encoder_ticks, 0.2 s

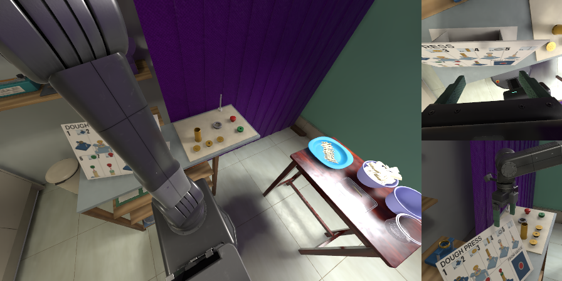R joints -25 15 90 0 75 38, 450 110 324, 0 0 -100, -23 -97 0, 100. Torso joints 500. Base. Camera -101 -32 715, 56 -27 -78, -44 -90 0
1765,2220,3068,2050,2905,2479,100,500,0,0,2048

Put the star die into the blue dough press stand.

1821,2183,3129,2050,2881,2531,94,500,0,0,2048
